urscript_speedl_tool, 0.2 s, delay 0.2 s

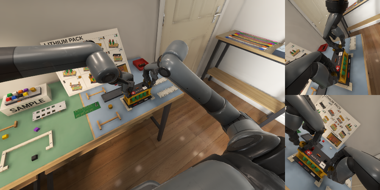R 40 390 461, -1 100 0, -61 0 79, 13, tips 17 32 123, 25 62 124, 6 60 125, -14 42 56. L -70 390 392, 1 100 1, -31 1 -95, 13, tips 17 -31 124, 25 -60 125, 6 -60 124, -13 -42 56. Base. Camera 505, 0 73 69, 100 0 0

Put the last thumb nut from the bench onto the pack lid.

speedl(in_tool([-0.001, -0.006, 0.019, 0.00, 0.00, 0.00]), a=5) # right
rq_move(255) # right
set_thumb([0.000, 0.000, 0.000]) # right
set_index([0.000, 0.000, 0.000]) # right
set_middle([0.000, 0.000, 0.000]) # right
set_ring([0.000, 0.000, 0.000]) # right
speedl(in_tool([0.004, -0.003, 0.022, 0.00, 0.00, 0.00]), a=5) # left
rq_move(255) # left
set_thumb([0.000, 0.000, 0.000]) # left
set_index([0.000, 0.000, 0.000]) # left
set_middle([0.000, 0.000, 0.000]) # left
set_ring([0.000, 0.000, 0.000]) # left
set_base([0.000, 0.000, 0.00])
